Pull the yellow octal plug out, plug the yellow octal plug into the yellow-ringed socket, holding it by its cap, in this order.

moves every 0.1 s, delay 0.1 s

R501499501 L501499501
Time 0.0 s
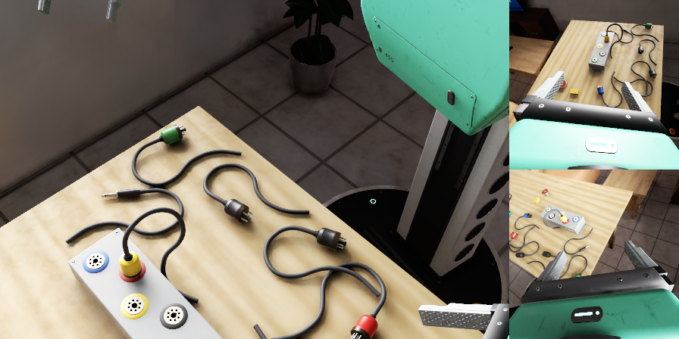C550 R424648455483563424403501523110e479679544 L534639306425557534557527578110e633678306

R503499495501498501500
R505500485503495501496
R508501473505491502500
R510503463507487503495
R512504457508485503500e475493464
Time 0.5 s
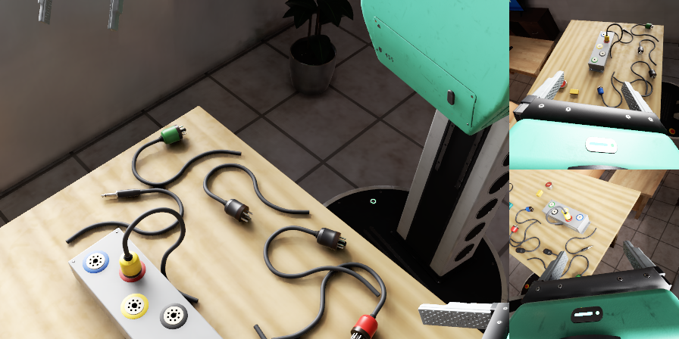C550 R426648447489567426401498513101e475677541 L534639306425557534557527578110e633678306

R512505454508484503496e475494457
R512507454508484504500e478494456
R512509455509484504495e480493455
R512510456509484504500
R512511455508484504496
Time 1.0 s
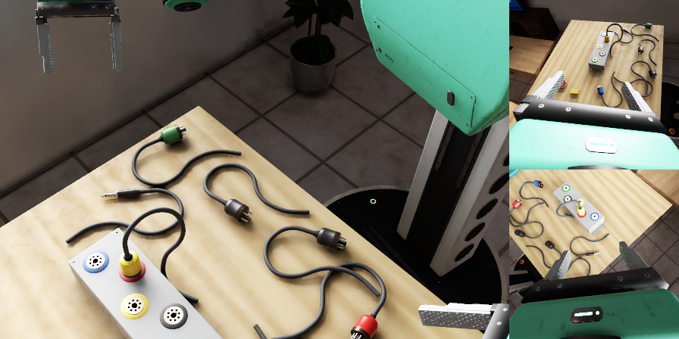C550 R432653423504578437402492483092e463673520 L534639306426557534557527578110e633678306

R512513456508484503500e487487460
R511514456508484503496e486479465
R510515458508484504500e487478466
R510518459508484504495
R510519459509484504500
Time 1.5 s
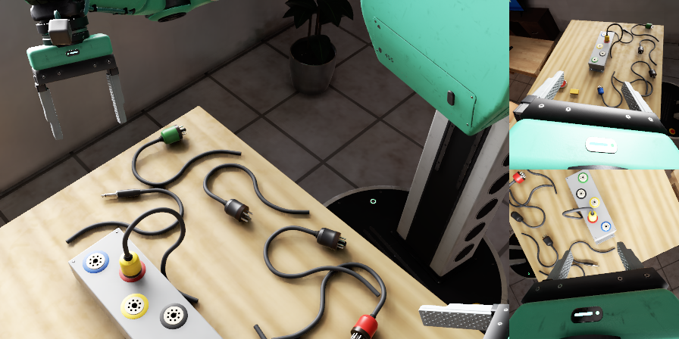C550 R438660399516587453412491454079e456665500 L534639306425557534556527578110e633678306

R510521460509484504496e495481459
R509523461508484503500e497481460
R508525463508484503495
R509527467508485504500
R509526473507487504496
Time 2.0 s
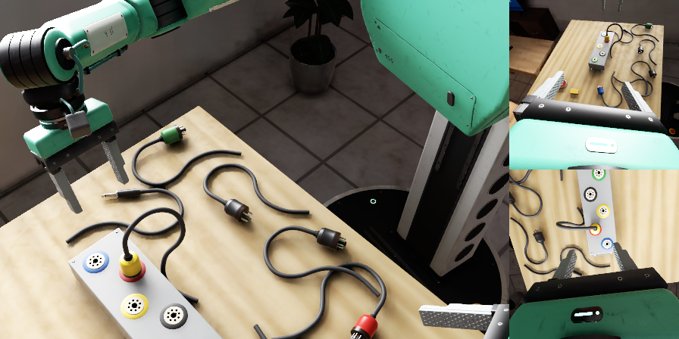C550 R442673378522594474430496429070e454657477 L534639306425557534556527578110e633678306

R507523482505489503500
R505518491503492502500
R502511497502496501500
R501505500
hold
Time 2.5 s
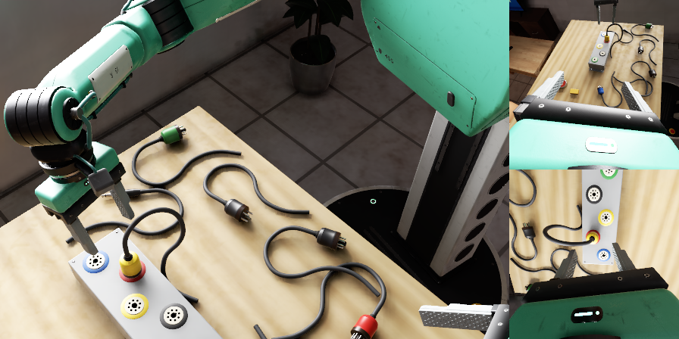C550 R445683370521597485442500419066e457656465 L534639306425557535557527578110e633678306

hold
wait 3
R501498503
hold
hold
hold
